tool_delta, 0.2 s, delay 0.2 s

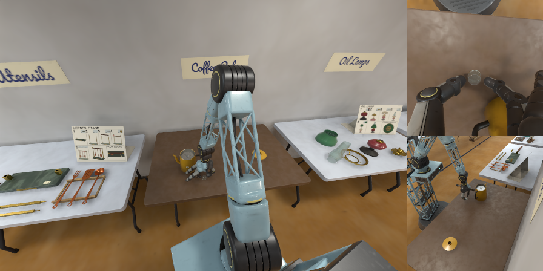R 4 869 579, -3 100 -1, -99 -3 -15, 39, tips 0 -32 176, 30 124 157, 0 30 178, -30 124 157. Camera 911, 0 64 77, 100 0 0

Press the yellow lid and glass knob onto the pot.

R500498512500500500499t500500500i500500500m500500500r500500500
